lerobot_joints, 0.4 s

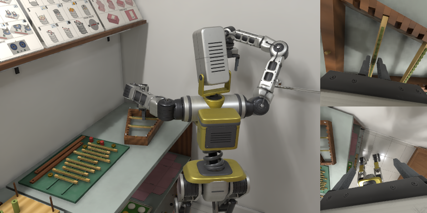R joints 153 29 -121 89 -38 99 -131, 376 -147 433, 0 0 -100, 0 -100 0, 110. L joints 92 38 -114 59 104 -71 96, 562 327 49, 0 0 -100, -98 21 0, 21. Torso joints 393. Base. Camera -1227 342 960, 90 -6 -42, -7 -100 -1
{"right_j1.pos": 153.2, "right_j2.pos": 29.0, "right_j3.pos": -120.8, "right_j4.pos": 88.9, "right_j5.pos": -38.0, "right_j6.pos": 98.9, "right_j7.pos": -131.3, "right_grip.pos": 100, "left_j1.pos": 91.8, "left_j2.pos": 38.2, "left_j3.pos": -114.3, "left_j4.pos": 58.7, "left_j5.pos": 103.6, "left_j6.pos": -71.1, "left_j7.pos": 95.7, "left_grip.pos": 19, "t1.pos": 392.8, "forward.pos": 0.0, "left.pos": 0.0, "turn_left.pos": 0.0}

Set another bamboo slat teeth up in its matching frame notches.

{"right_j1.pos": 153.3, "right_j2.pos": 29.0, "right_j3.pos": -120.8, "right_j4.pos": 88.9, "right_j5.pos": -38.0, "right_j6.pos": 98.9, "right_j7.pos": -131.2, "right_grip.pos": 100, "left_j1.pos": 96.0, "left_j2.pos": 42.0, "left_j3.pos": -113.6, "left_j4.pos": 64.2, "left_j5.pos": 102.7, "left_j6.pos": -74.5, "left_j7.pos": 97.4, "left_grip.pos": 19, "t1.pos": 392.9, "forward.pos": 0.0, "left.pos": 0.0, "turn_left.pos": 0.0}
